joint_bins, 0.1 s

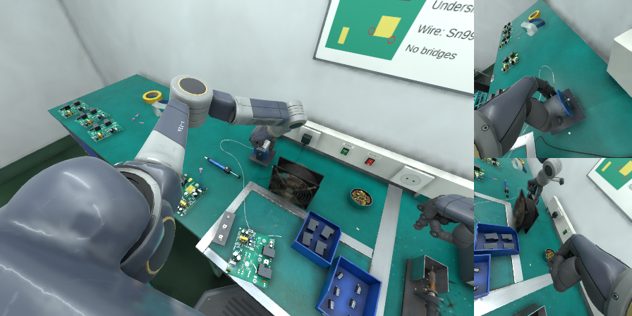R joints 58 53 -51 105 75 -89 -22, 477 -203 201, 8 11 -99, 64 76 14, 0, tips 21 44 80, 17 46 124, 6 43 74, -10 40 66, -22 39 60. L joints 25 90 -110 61 72 -88 136, 610 268 84, 14 -9 -99, 5 -99 10, 41, tips 14 -17 124, 24 -74 125, 5 -74 125, -10 -43 56, -22 -42 51. Torso joints 512. Base. Head 35 48. Camera 100 45 621, 54 38 -75, 57 -82 0

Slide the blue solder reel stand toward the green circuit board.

129 127 127 128 128 128 127 0 128 128 128 128 128 128 128 128 128 128 128 128 128 128 128 128 127 128 127 127 128 128 72 128 128 128 128 128 128 128 128 128 128 128 128 128 128 128 127 128 128 128 128 128
